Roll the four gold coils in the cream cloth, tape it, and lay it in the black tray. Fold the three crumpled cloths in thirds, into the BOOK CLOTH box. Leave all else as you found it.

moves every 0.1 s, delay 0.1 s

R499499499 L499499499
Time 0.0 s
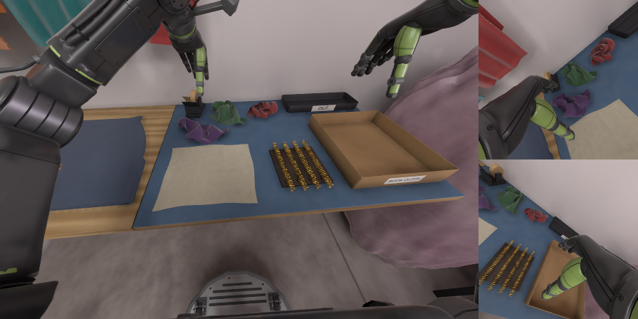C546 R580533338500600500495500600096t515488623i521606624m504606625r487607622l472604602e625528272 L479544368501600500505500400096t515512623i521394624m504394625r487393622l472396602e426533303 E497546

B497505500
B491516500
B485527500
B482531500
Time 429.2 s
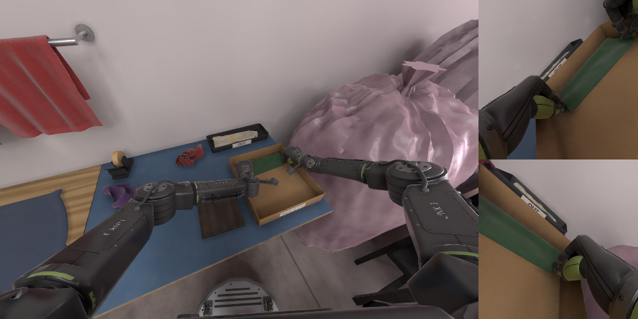C546 R567653392491592538464461585000t509542623i517547624m506545563r490542556l478541551e603573298 L512652372491592538506538408000t513458625i518450625m506456565r490459558l479459553e452593298 E497546

R498496501 L497496504m500499498r500499498l500499499
R498496501 L496496504m500499499r500499499l500499499
R498497500r500501500 L496496504r500499499
R498497499 L496496503
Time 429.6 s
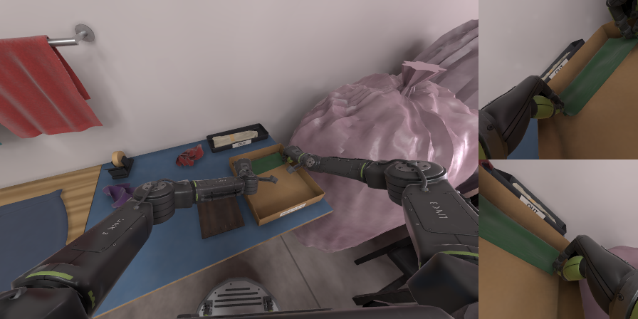C546 R567652393491592538464461585000t509542623i517547624m506545562r490543556l478542551e602573298 L511651374491592538506538408000t513458625i518450625m506455563r490458556l478458551e452592298 E497546

R498497499 L497497502t503489496i501508497
R499497499 L499498501t503490496m500500502r500500502l501501501e504496502
Lt503492497i500506498m500500501r499500501
Lt502496498i500502499m500500502r500500502l501501502
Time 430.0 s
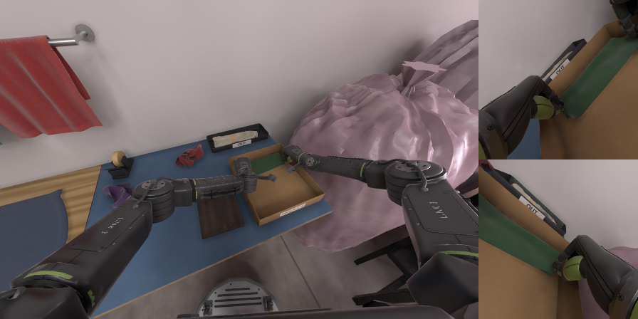C546 R567652394491592538464461585000t509542623i517547624m506545562r490543556l478542551e602573298 L511650375491592538506539408000t513459625i517449626m506455564r490458557l478458552e452591299 E497546

Lm500501504r500501503l500501503
Lt502497499i501501500m500501505r500501504l500501504
Lt501498499i500498501m500501506r500501505l500501504
Lm500500505r500501504l501501504
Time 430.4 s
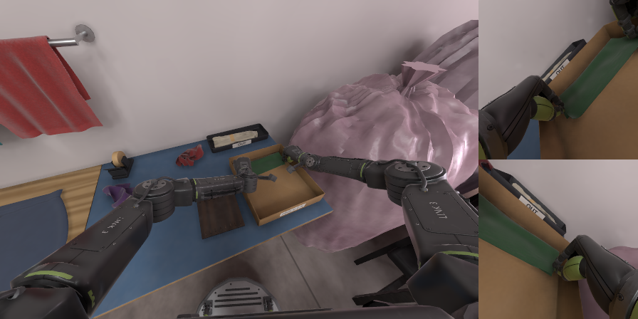C546 R567652393491592538464461585000t509542623i517547624m506545562r490543556l478542551e602573298 L511650375491592538506538408000t514461625i518450625m506456568r490459561l478460555e452591299 E497546

Lt501494498i500503499m500500503l501501502
Lt501493498m500500499r500500499l500500499
L500499500m500500497
L501499502t501495498
L504499504i500502499m500500499
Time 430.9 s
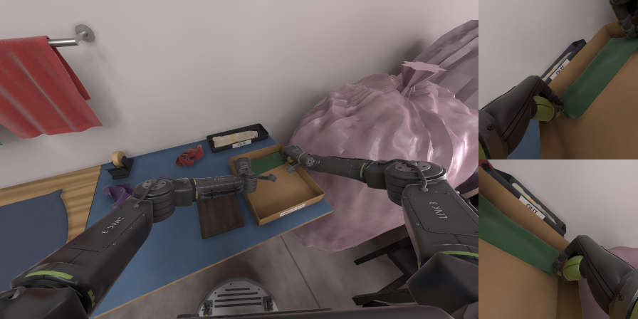C546 R567652393491592538464461585000t509542623i517547624m506545562r490543556l478542551e602573298 L511651375491592538506538408000t514460625i517450625m506457570r490459562l478460557e452591299 E497546

L505499505
L505500505t501496499i501500500m500500501e512505496
L504500504t501496499i500498500m500500502r500500501l501500501e511507496
L502502503i500498500m500500502r500500502e510505497
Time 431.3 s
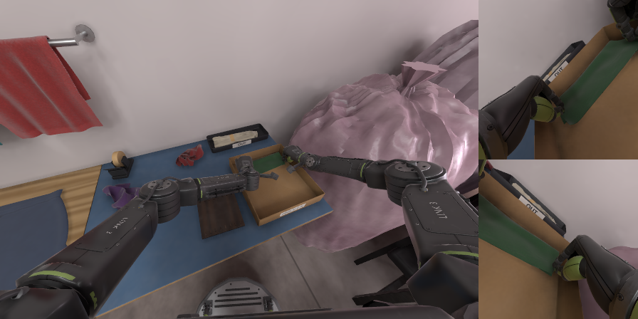C546 R567652393491592538464461585000t509542623i517547624m506545562r490543556l478542551e602573298 L513651377491592538506538408000t513461624i517451625m506457570r490459562l478460556e456591298 E497546

L502503503m500500502l500500502
L502504502t501496499l500500501
L501504500m500500501
L500502499r500500501
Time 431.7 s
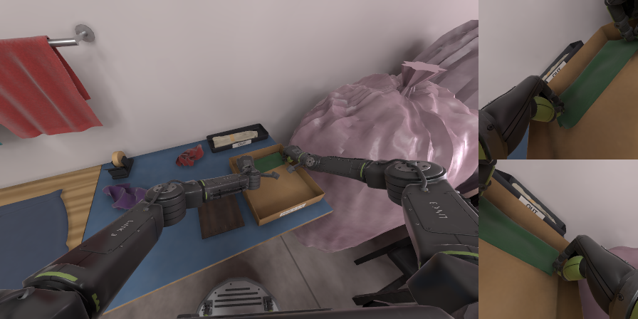C546 R567652393491592538464461585000t509542623i517547624m506545562r490543556l478542551e602573298 L515653379491592538506538408000t513461625i518450625m506457572r490459564l478460558e459593297 E497546

L499500499t502488497i502509496r500501500
Lt503480494i503516493m500500497r500500498l500500498
Lt503475491i503520490r500500497
Lt504475491m500500497r500500497l501499498
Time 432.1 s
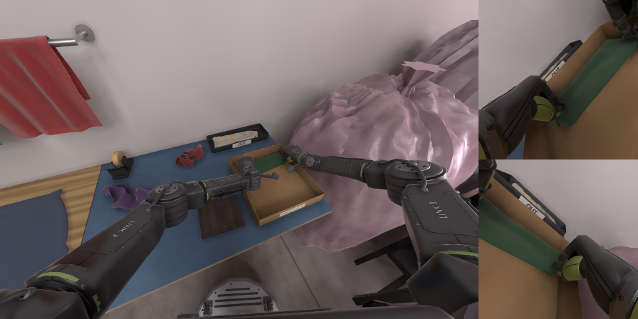C546 R567652393491592538464461585000t509542623i517547624m506545562r490543556l478542551e602573298 L515654379491592538506538408000t513461625i518453624m506457572r490460564l479460558e460593297 E497546

Lt505476491m500500497r500500497l501499498
Li504520490m500500497r500500497l501499498
Lm500500497l500500498
Lt507477492i504521490m500500497r500499497l500500498
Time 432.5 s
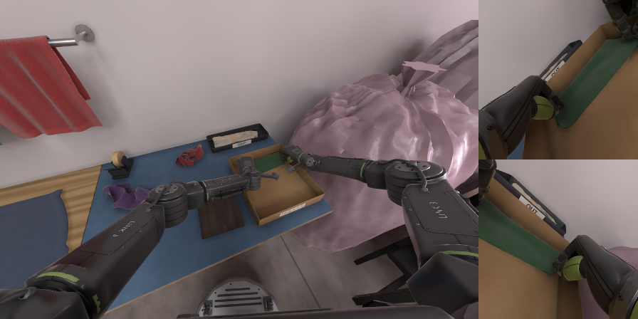C546 R567652393491592538464461585000t509542623i517547624m506545562r490543556l478542551e602573298 L515654379491592538506538408000t510458624i517452625m506456568r490459560l479459555e460593297 E497546

Lm500500497l500500498
Lm500499498l500499498
Lm500499498r499499498
Lt507476491l500499499
Lm500499499r499499499
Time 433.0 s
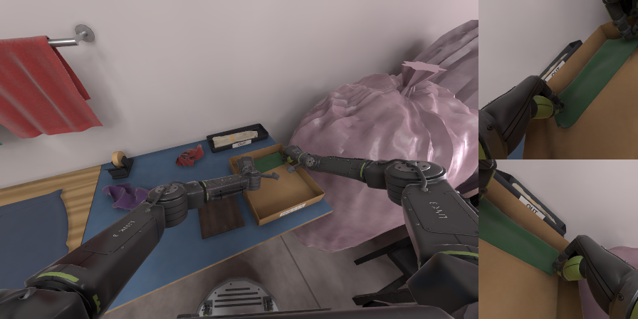C546 R567652393491592538464461585000t509542623i517547624m506545562r490543556l478542551e602573298 L515654379491592538506538408000t510458625i517452625m506455563r490458556l478459552e460593297 E497546

Lr500499500
Lr500499500
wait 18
L499500499
L499501499
L499501499
L499501499
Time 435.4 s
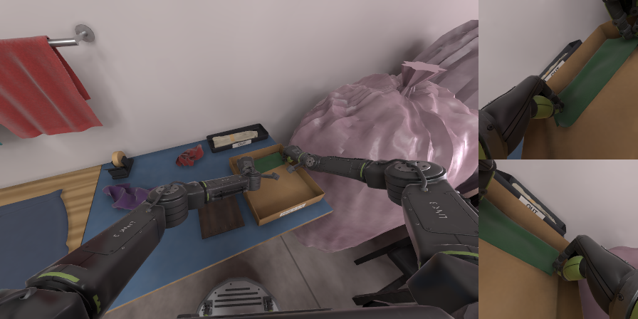C546 R567652393491592538464461585000t509542623i517547624m506545562r490543556l478542551e602573298 L515654379491592538506538408000t510457625i517452625m506455563r490457556l478458551e460593297 E497546

L498501500
L497501502
L497501503
L497500503
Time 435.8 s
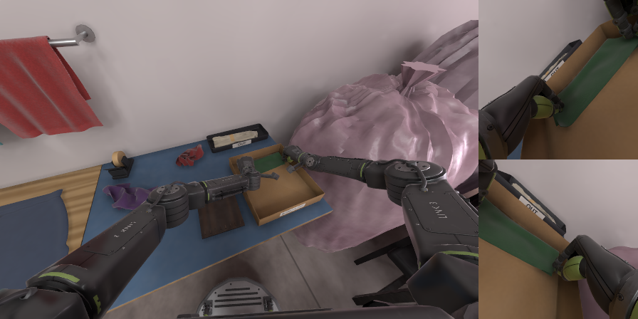C546 R567652394491592538464461585000t509542623i517547624m506545562r490543556l478542551e602573298 L515654380491592538506539408000t509457625i517452625m506455563r490457556l478458551e461593297 E497546

L496500503
L496501503
hold
L498500500
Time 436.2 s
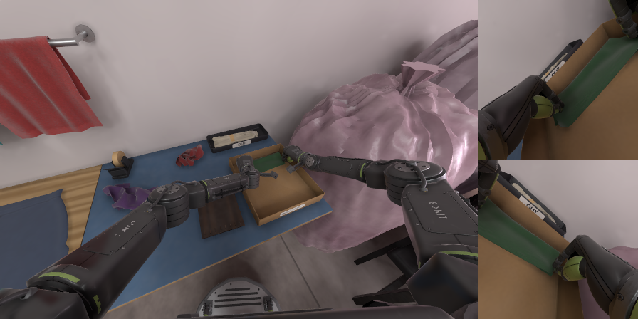C546 R567652394491592538464461585000t509542623i517547624m506545562r490543556l478542551e602573298 L514654382491592538506538408000t509457625i517452625m506455563r490457556l478458551e461593297 E497546

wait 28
L498498499t508478491
L499495499t507485495i502513494m500500502r500500501l501501501
L499490498t506500499i499494501m500500504r500503503l501502503
L500486496t505512500i498485501m500501508r500502508l501503506
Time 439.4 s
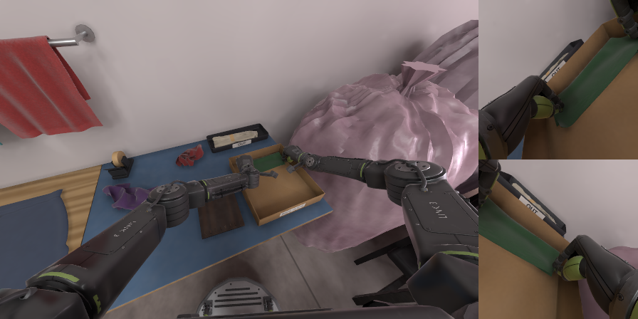C546 R567652394491592538464461585000t509542623i517547624m506545562r490543556l478542551e602573298 L514654382491592538506538408000t510457625i518452625m506455563r490457556l478458551e461593297 E497546

L500487494501500500500t504513500i498483501r500501505l501502506
L501490491t502512500i498489500m500500506r500500503l500501505
L502492488503501501500m500500502r500500502l500500503
L502494484505501501500m500500502r500500502
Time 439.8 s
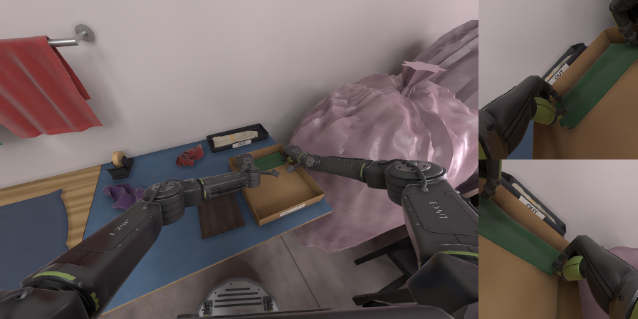C546 R567652393491592538464461585000t509542623i517547624m506545562r490543556l478542551e602573298 L514649379491592539506539408009t515469625i516435626m506456571r490459563l479461558e457592298 E497546

L502497480506502501500r500500502
L502498479507502501500r500500502e492513493
L501499481506502502500m500501501e494513492
L502500481506501502500e497510493
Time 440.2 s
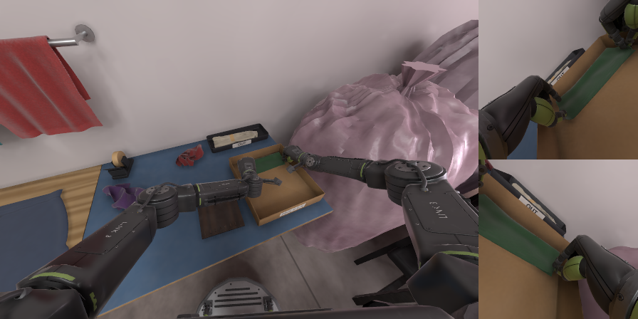C546 R567652393491592538464461585000t509542623i517547624m506545562r490543556l478542551e602573298 L516647373491588547503547412011t515471624i515435626m506456573r490460565l479461560e453595296 E497546

L501502483506500503500
L502505484505500503500
L502506486504500503500
L501508487503499504500
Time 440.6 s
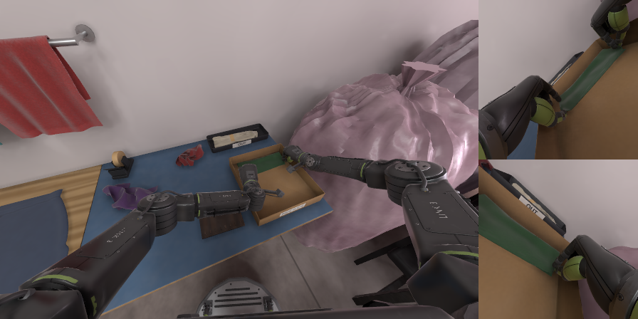C546 R567652393491592538464461585000t509542623i517547624m506545562r490543556l478542551e602573298 L516648366488583554500554416011t515471624i515435626m506456574r490460566l479461560e453599294 E497546

L500506491503499503500e507511491
L500503494502499502500e504511491
L499501496
hold
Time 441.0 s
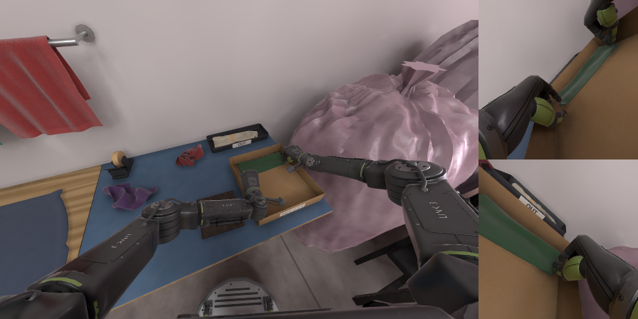C546 R567652394491592538464461585000t509542623i517547624m506545562r490543556l478542551e602573298 L517651362483580557499558418011t515471624i515435626m506456574r490460566l479461560e454603290 E497546

hold
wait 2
L499499499500501500500t500499500i500501500
L498499499498503500500t500495499i500506499m500500499r500500499l500500499
L497499500496505500500t500499500i500501500m500500501r500501500l501500500
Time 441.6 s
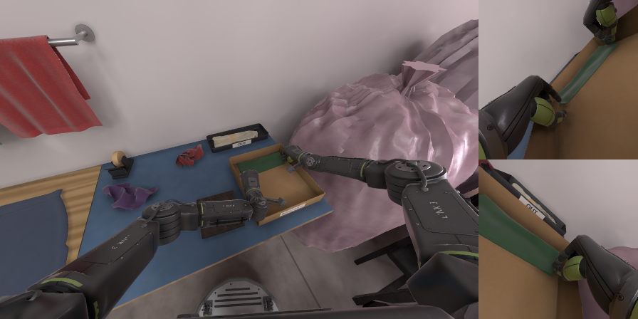C546 R567651394491592538464461585000t509542623i517547624m506545562r490543556l478542551e602573298 L517651362483580557498558418011t515471624i515435626m506456574r490460566l479461560e454604290 E497546

L496499501493508501500i499500500m500500501r500500501
L495500502492510501500t500501500i500499500r500500501
L495499503493509500500
L496499504494508500500
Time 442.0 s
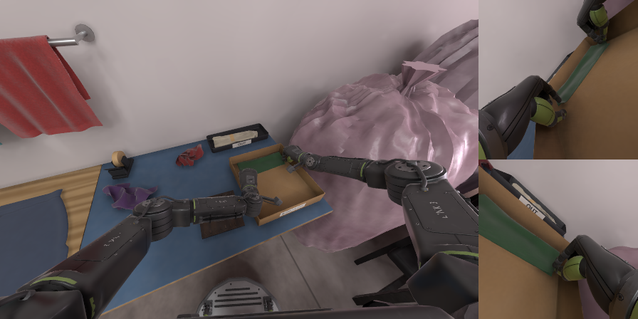C546 R567651394491592538464461585000t509542623i517547624m506545562r490543556l478542551e602573298 L516652362488585551488550414008t515470624i515437625m506457575r490460566l479461560e448602292 E497546

L497500504495506500500
L496500505496504500500
L496500505497503500500
L497500505498503500500
